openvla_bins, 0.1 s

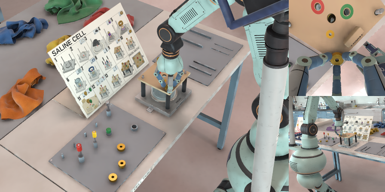R 92 -39 1411, 1 71 70, 88 32 -34, 25, tips 0 -20 147, 18 11 146, -18 10 147. Base. Camera 1100, -1 -71 -70

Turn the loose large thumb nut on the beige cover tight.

129 127 127 128 117 117 53 128 126 128 130 129 128 126 129 128 128 128 128
